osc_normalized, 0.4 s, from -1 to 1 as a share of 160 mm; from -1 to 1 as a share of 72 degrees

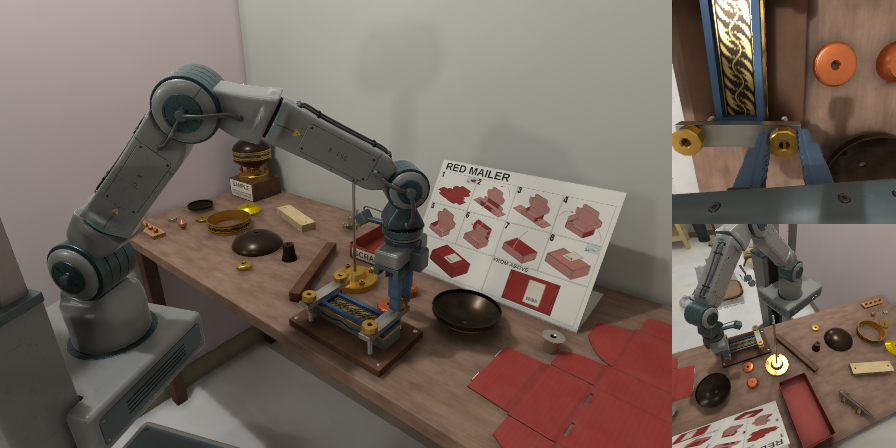R 208 -552 83, -1 0 -100, 94 -33 -1, 26. Base. Camera -451 -653 528, 87 29 -40, 31 -95 -3

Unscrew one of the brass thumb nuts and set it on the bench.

[0.000, 0.000, 0.000, 0.005, 0.000, 0.395, 0.99, 0.000, 0.000, 0.000]
